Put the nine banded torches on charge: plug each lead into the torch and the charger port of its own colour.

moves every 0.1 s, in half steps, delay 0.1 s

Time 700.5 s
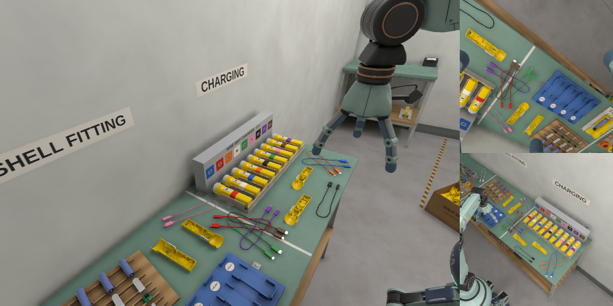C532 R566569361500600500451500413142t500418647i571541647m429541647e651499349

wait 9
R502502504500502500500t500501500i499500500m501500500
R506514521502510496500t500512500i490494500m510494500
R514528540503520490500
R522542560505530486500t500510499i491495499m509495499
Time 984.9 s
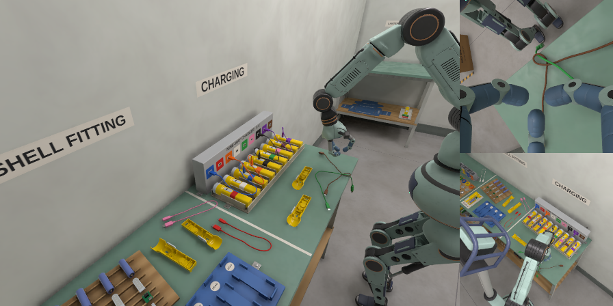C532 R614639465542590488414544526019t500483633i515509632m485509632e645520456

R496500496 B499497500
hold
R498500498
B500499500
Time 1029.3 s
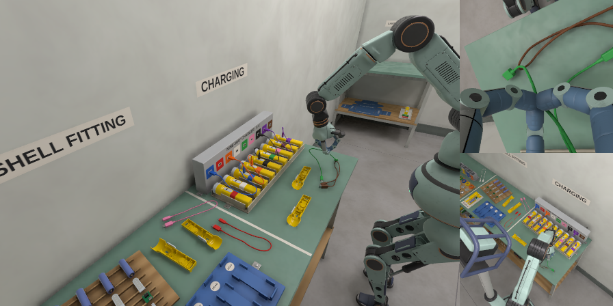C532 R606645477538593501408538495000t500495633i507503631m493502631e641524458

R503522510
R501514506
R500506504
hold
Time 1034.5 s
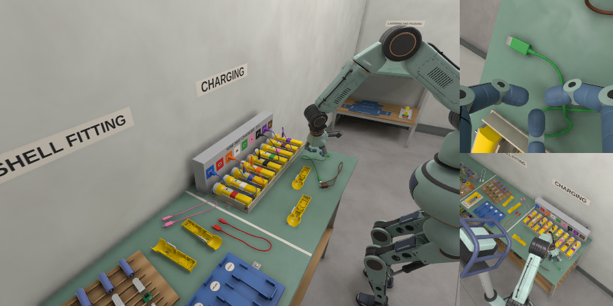C532 R604656495532589534439546435019t500483632i515509632m485509632e635531460

R544510506511490489500
R536508505507494493500
R526506504504496496500
R518504504
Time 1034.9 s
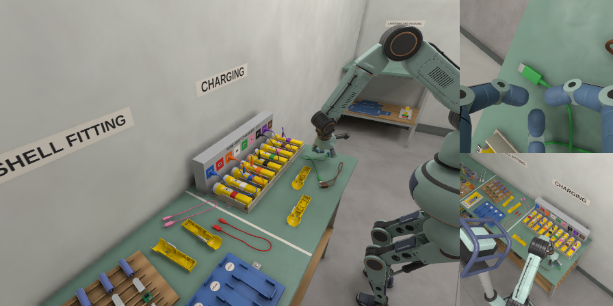C532 R613658496535584542447555435019t500483632i515509632m485509632e636531459

R510502501502500498500
hold
R500500500
hold
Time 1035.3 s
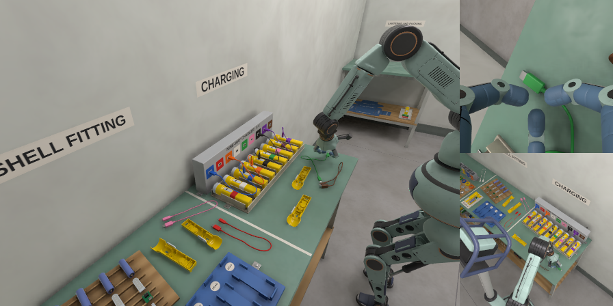C532 R615658497535583544448556436019t500483632i515509632m485509632e636531459

hold
R500506502500498500500
R501514506500496500500
R503522510498496500500
R503526510498494502500
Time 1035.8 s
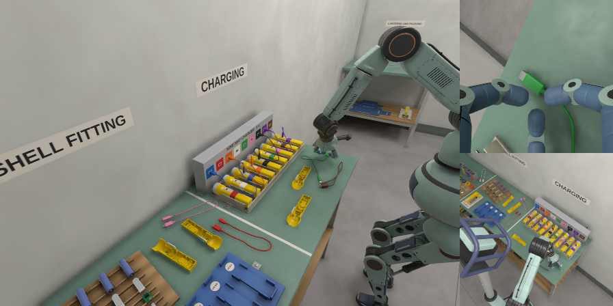C532 R615660498535583544449556435019t500483632i515509632m485509632e635532460

R501526508
R502524504500498500500
R502520502
R502514502
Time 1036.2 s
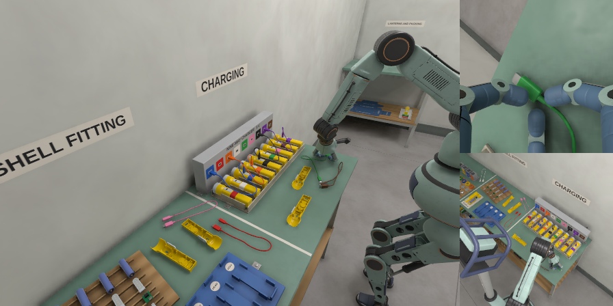C532 R616666499533583544451555433018t500483632i515508632m485508632e633536462

R502510502
R502508502i499501501m500501501
hold
Ri499502502m500502502
Rt500503500i497501501m502501501
Rt500505501i496500501m504499501
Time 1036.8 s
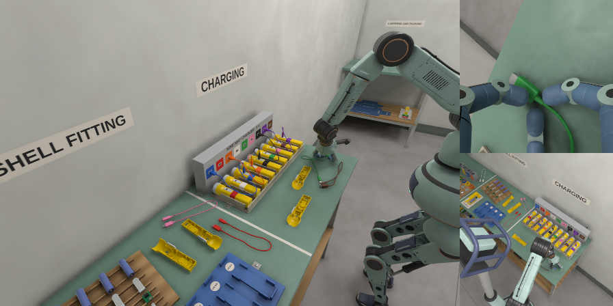C532 R616666499532584544450554432017t500483632i515507632m486507632e633536462

Rt500505500i495499500
Rt500505500i495499500m505499500
Rt500505500i495499500m505499500
Rt500499500i500502500m505499500
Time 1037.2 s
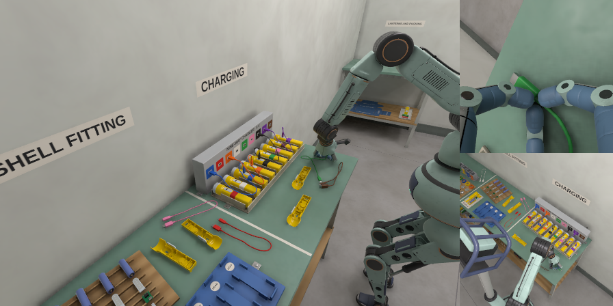C532 R616666499532584544450555433007t500489633i511504632m490504632e633536462

Rt500500499i499501500m501501500
Rt500502498i496499497m504499497
Rt500504498i495499497m504499496
Rt500503499i495499498m503499498
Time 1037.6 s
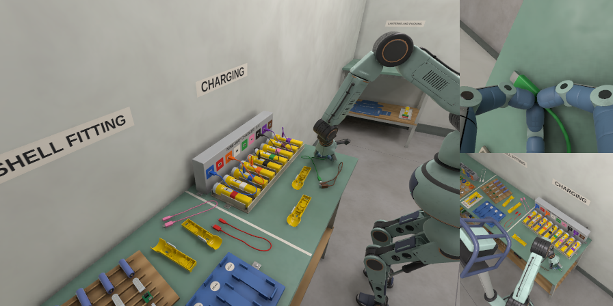C532 R616666499533584544450555433004t500490631i510504632m492503632e633536462

Rm504499497
Rt500503499i494499497m505498497
Ri493498496m506498496
Ri492498495m507498495
R502500502t500504498i492498495m507497495
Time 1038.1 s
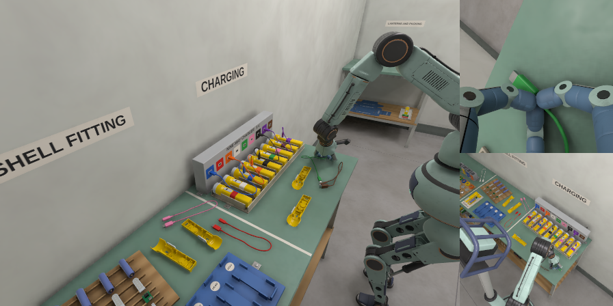C532 R616666499533584544450555433002t500491630i509503631m492503632e632536462

R502496502i492497495m508497495
R500488502t500504498i491496494m509496494
R500478500t500505498i490496494m510496493
R500472498t500505497i489495493m510495492
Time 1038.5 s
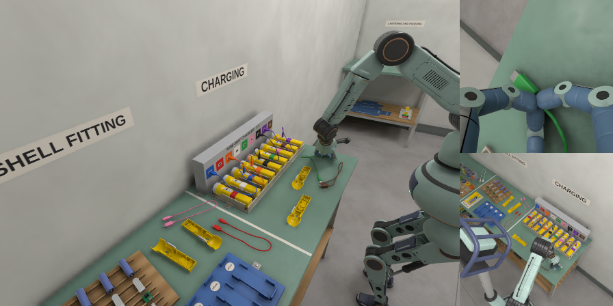C532 R616664500533583544451555433001t500493630i509504632m492503632e634534462

R500472500t500506497i489495492m511495492
R500474502t500506496i488494491m512494491
R500478500t500507496i487494490m513494490
R500486500
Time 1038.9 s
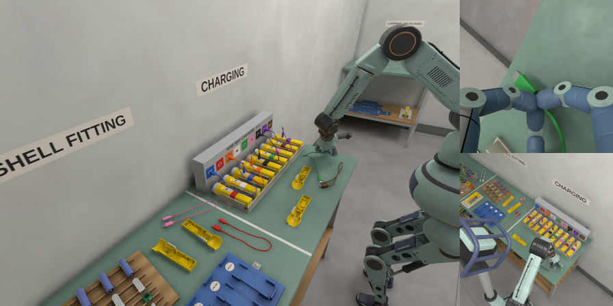C532 R616659500533583544451555433000t500493630i508503632m492503632e636531461

hold
R500500500t500507495m514493489
hold
hold
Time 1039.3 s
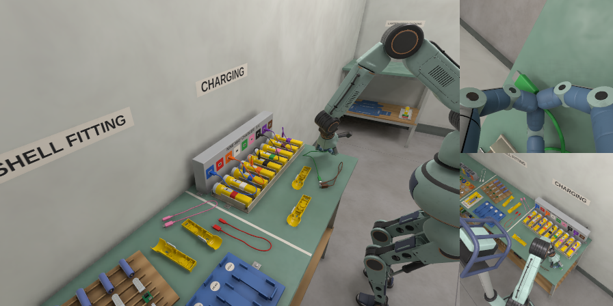C532 R616657500533583544451555433000t500494631i508504632m492504632e637530460

R498482496500498500500
R497460490498494502500
R495438485498488504500
R496422482496484502500
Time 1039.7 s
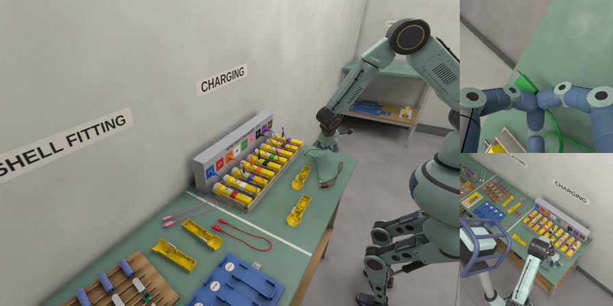C532 R615651498531584544452554431000t500494631i508504632m492504632e640526459

R494408479496480502500
R494402479496478502500
R494400481494474501500
R494396483494470501500
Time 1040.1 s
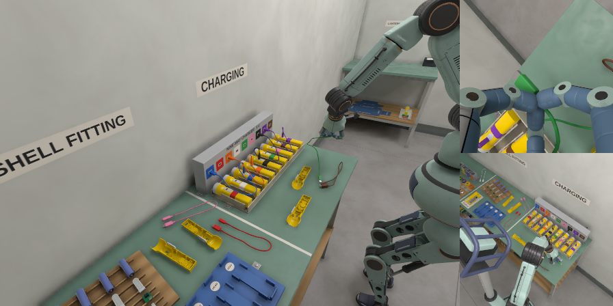C532 R614631494521586546463551422000t500494631i508504632m492504632e653513453

R495398485496470502500
R493396487496470502500
R493396489496468500500
R495398491498468500500
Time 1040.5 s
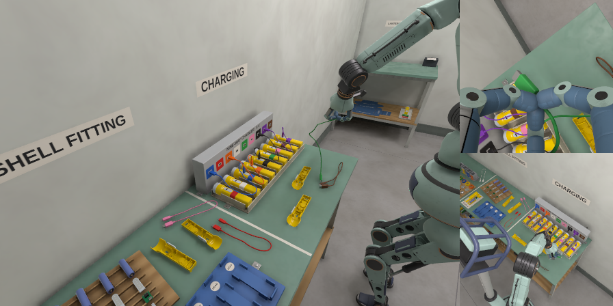C532 R612605490508588546485547413000t500494631i508504632m492504632e677500446

R495398493498468500500
R495396493498466500500
R495398491500468498500
R493396491500470498500
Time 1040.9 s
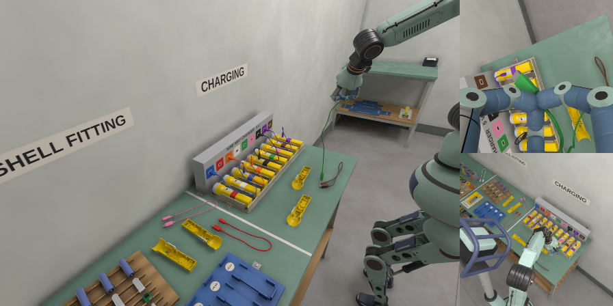C532 R610585489497589546505546411000t500494631i508504632m492504632e689497443

R493398491500472500500
R495398491500472500500
R495404493500476500500
R495412493502482500500
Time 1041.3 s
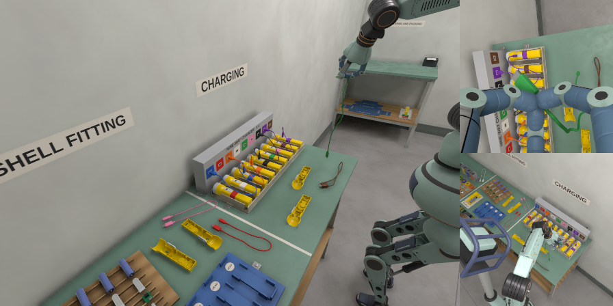C532 R609562487487589544524546414000t500494631i508504632m492504632e700496440

R497426494502486500500
R496440496502490500500
R498456498502494500500
R498472498500496500500
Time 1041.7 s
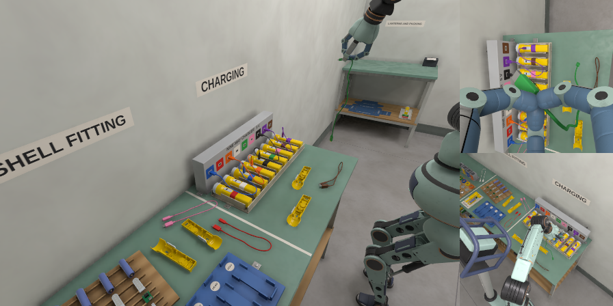C532 R608546485483588544533547418000t500494631i508504632m492504632e703495440

R498486498
hold
R500500500
hold
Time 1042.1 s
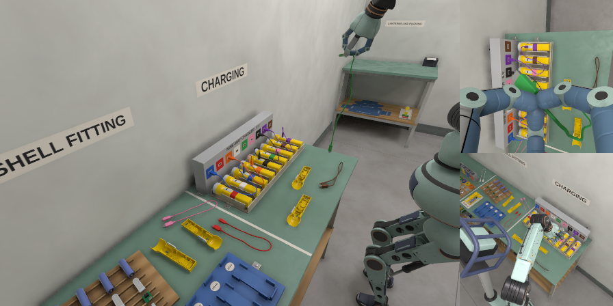C532 R608544485482588543534547418000t500494631i508504632m492504632e703495440

hold
hold
hold
hold
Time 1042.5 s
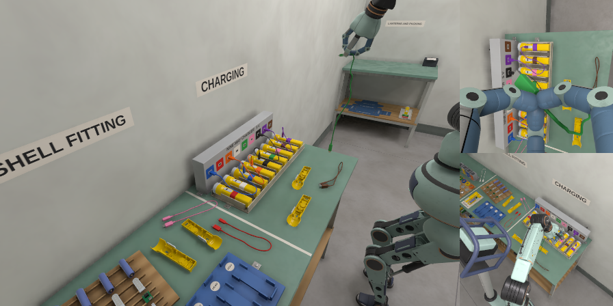C532 R608544485482588543534547418000t500494631i508504632m492504632e703495440

hold
hold
hold
hold
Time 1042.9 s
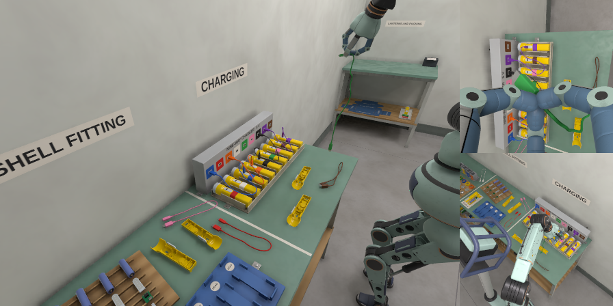C532 R608544485482588543533547418000t500494631i508504632m492504632e703495440

hold
hold
hold
hold
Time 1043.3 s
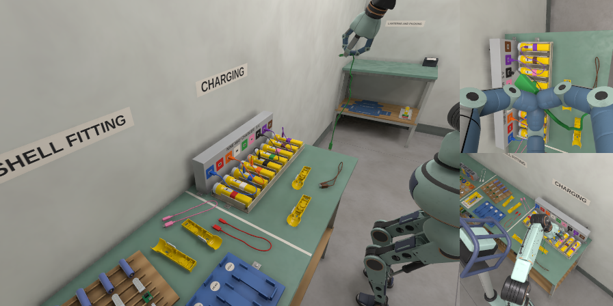C532 R608544485482588543533547418000t500494631i508504632m492504632e703495440

hold
hold
hold
hold
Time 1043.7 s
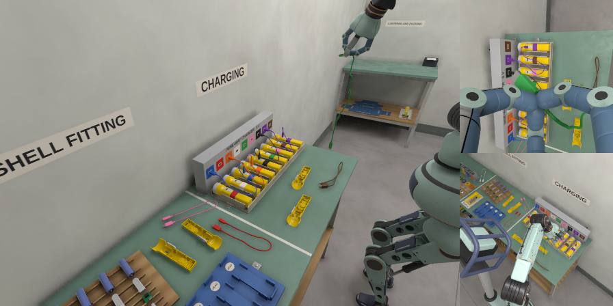C532 R608544485482588543533547418000t500494631i508504632m492504632e703495440

hold
hold
hold
hold
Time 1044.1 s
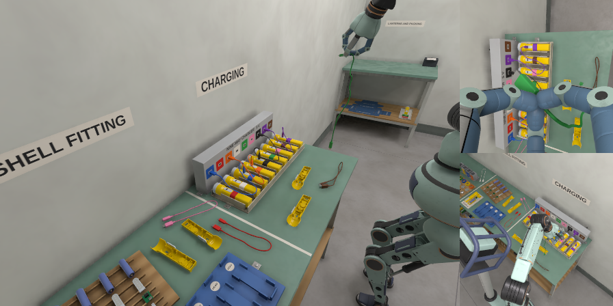C532 R608544485482588543533547418000t500494631i508504632m492504632e703495440

hold
hold
hold
hold
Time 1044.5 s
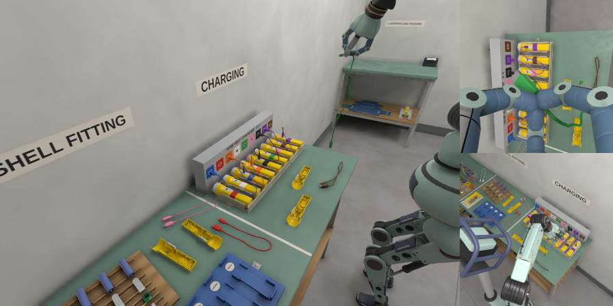C532 R608544485482588543533547418000t500494631i508504632m492504632e703495440

hold
hold
hold
hold
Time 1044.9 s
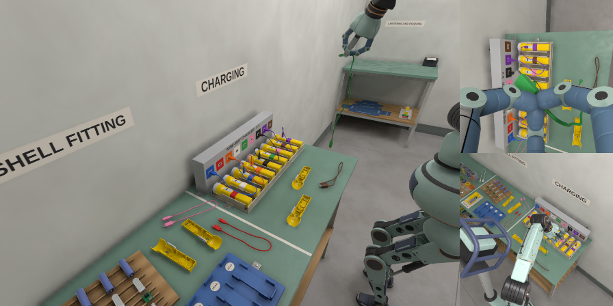C532 R608544485482588543534547418000t500494631i508504632m492504632e703495440

hold
hold
hold
hold
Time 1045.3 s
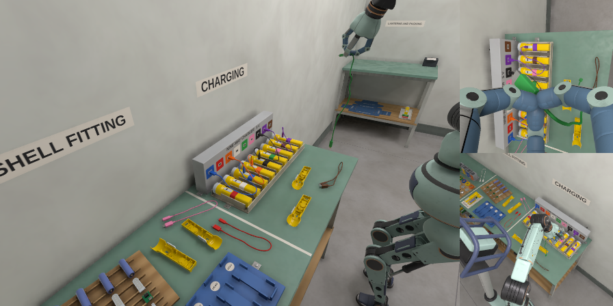C532 R608544485482588543533547418000t500494631i508504632m492504632e703495440

hold
hold
hold
hold
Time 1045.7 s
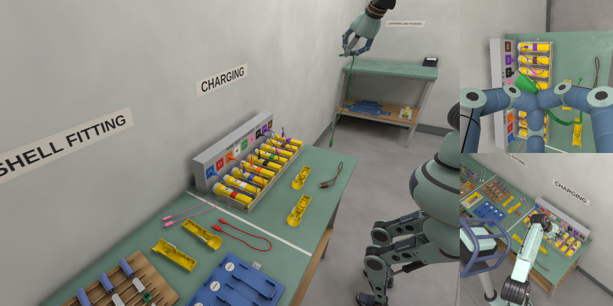C532 R608544485482588543533547418000t500494631i508504632m492504632e703495440

hold
hold
hold
hold
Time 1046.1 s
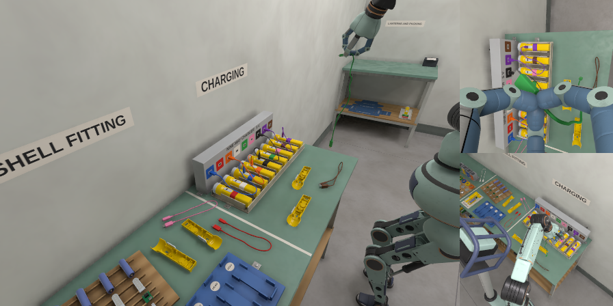C532 R608544485482588543533547418000t500494631i508504632m492504632e703495440

hold
hold
hold
hold
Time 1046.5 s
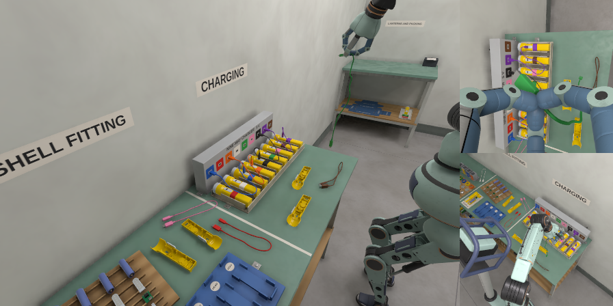C532 R608544485482588543533547418000t500494631i508504632m492504632e703495440

hold
B500498500
B501492499
B502484499
B503477498
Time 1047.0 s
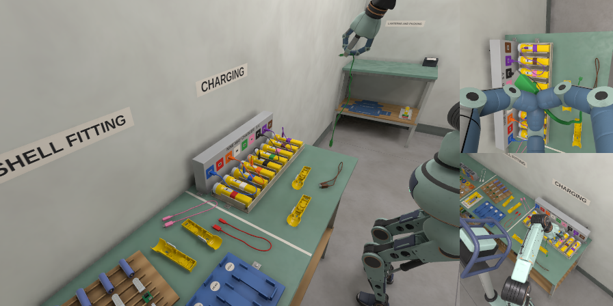C532 R608544487483588543533547418000t500494631i508504632m492504632e704495441

B503472497
B503470497
B504470498
R500500500 B504473498
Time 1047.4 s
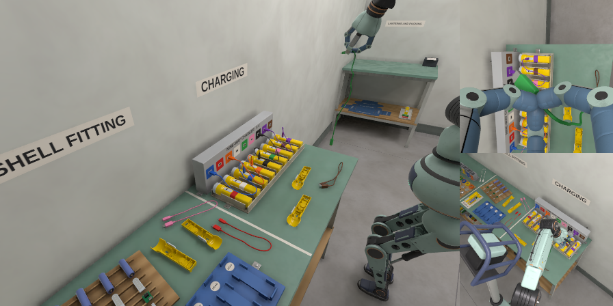C532 R616544499483588543533547418000t500494631i508504632m492504632e710495451

B503477498
B501484498
B501492499
hold
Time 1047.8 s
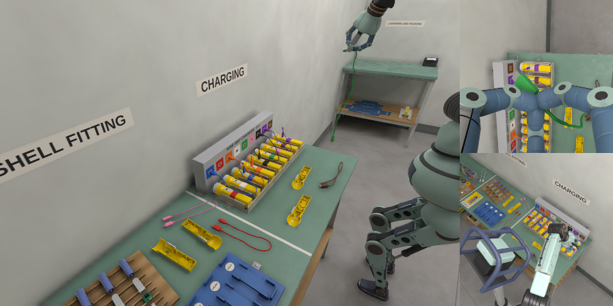C532 R621544508483589543532546418000t500494631i508504632m492504632e715495460

hold
hold
hold
hold
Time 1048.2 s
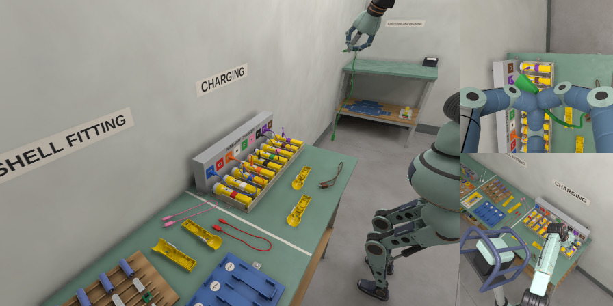C532 R620544507483588543532547418000t500494631i508504632m492504632e715495460

hold
hold
hold
R498502498500496500500
